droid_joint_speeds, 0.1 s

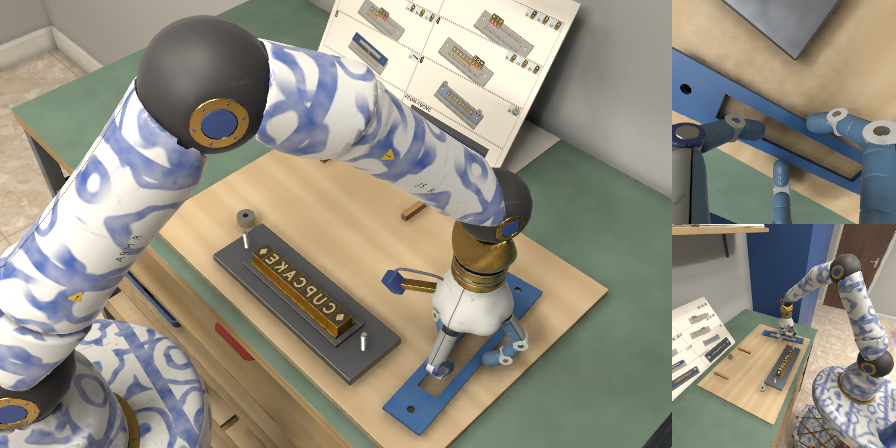R joints 19 34 1 101 -2 47 -30, 502 -146 24, -4 0 -100, 97 24 -4, 49, tips 0 -29 135, 32 15 138, -32 15 138. Torso joints 521. Base. Camera 104 -476 778, 39 58 -72, 82 -58 -2

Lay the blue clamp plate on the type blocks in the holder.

[0.00, -0.04, 0.00, -0.02, 0.00, 0.06, 0.00, 0.77, 0.000, 0.000, 0.000, 0.000, 0.000, 0.000, 0.000, 0.000, 0.000, 0.000, 0.000, 0.000, 0.00]
